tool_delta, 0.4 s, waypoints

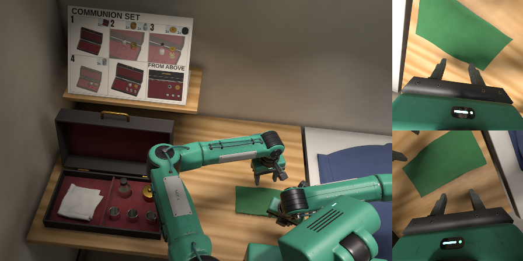R 358 1281 746, 3 96 28, 91 9 -40, 56. L 328 1283 907, 9 100 2, -97 10 -22, 56. Base. Camera 1355, 4 75 66, 100 -6 0

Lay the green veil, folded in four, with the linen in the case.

R533462527502507462500 L523480516489502536500 B500500500
